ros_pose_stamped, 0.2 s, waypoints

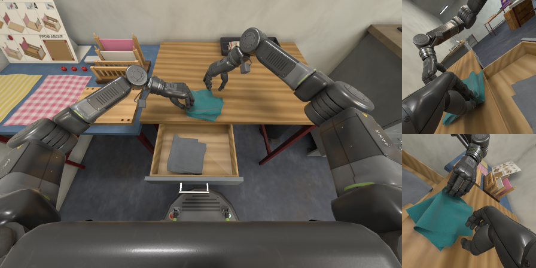R 601 -64 857, 2 1 -100, 15 99 2, 29, tips 15 25 124, 21 69 125, 4 69 125, -13 69 122, -28 71 109. L 506 55 833, 2 -35 -94, -3 94 -35, 0, tips 14 -34 125, 22 -48 125, 4 -50 126, -13 -47 121, -28 -48 109. Base. Head 0 54. Camera 121 0 1288, 49 0 -87, 0 -100 0
right_pose: {position: {x: 0.6007, y: -0.0635, z: 0.8566}, orientation: {x: 0.077, y: 0.997, z: 0.007, w: 0.008}}
right_gripper: {position: 0.0295}
right_thumb: {thumb_x: 0.0153, thumb_y: 0.0245, thumb_z: 0.1239}
right_index: {index_x: 0.0207, index_y: 0.0689, index_z: 0.1250}
right_middle: {middle_x: 0.0039, middle_y: 0.0691, middle_z: 0.1251}
right_ring: {ring_x: -0.0126, ring_y: 0.0693, ring_z: 0.1219}
right_little: {little_x: -0.0276, little_y: 0.0714, little_z: 0.1089}
left_pose: {position: {x: 0.5057, y: 0.0548, z: 0.8326}, orientation: {x: -0.019, y: 0.984, z: -0.179, w: 0.008}}
left_gripper: {position: 0.0001}
left_thumb: {thumb_x: 0.0145, thumb_y: -0.0337, thumb_z: 0.1252}
left_index: {index_x: 0.0216, index_y: -0.0477, index_z: 0.1248}
left_middle: {middle_x: 0.0040, middle_y: -0.0499, middle_z: 0.1260}
left_ring: {ring_x: -0.0125, ring_y: -0.0468, ring_z: 0.1214}
left_little: {little_x: -0.0280, little_y: -0.0485, little_z: 0.1093}
base: {forward: 0.0000, left: 0.0000, turn_left: 0.000}
head: {pan: 0.000, tilt: 0.949}

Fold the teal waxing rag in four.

right_pose: {position: {x: 0.6119, y: -0.0473, z: 0.8543}, orientation: {x: 0.164, y: 0.986, z: 0.007, w: 0.012}}
right_gripper: {position: 0.0296}
right_thumb: {thumb_x: 0.0152, thumb_y: 0.0245, thumb_z: 0.1239}
right_index: {index_x: 0.0210, index_y: 0.0699, index_z: 0.1251}
right_middle: {middle_x: 0.0039, middle_y: 0.0698, middle_z: 0.1248}
right_ring: {ring_x: -0.0128, ring_y: 0.0687, ring_z: 0.1213}
right_little: {little_x: -0.0280, little_y: 0.0709, little_z: 0.1094}
left_pose: {position: {x: 0.5057, y: 0.0546, z: 0.8328}, orientation: {x: -0.019, y: 0.984, z: -0.179, w: 0.008}}
left_gripper: {position: 0.0000}
left_thumb: {thumb_x: 0.0164, thumb_y: -0.0534, thumb_z: 0.1186}
left_index: {index_x: 0.0201, index_y: -0.0403, index_z: 0.1220}
left_middle: {middle_x: 0.0043, middle_y: -0.0454, middle_z: 0.1236}
left_ring: {ring_x: -0.0125, ring_y: -0.0466, ring_z: 0.1213}
left_little: {little_x: -0.0279, little_y: -0.0492, little_z: 0.1093}
base: {forward: -0.0001, left: 0.0000, turn_left: 0.000}
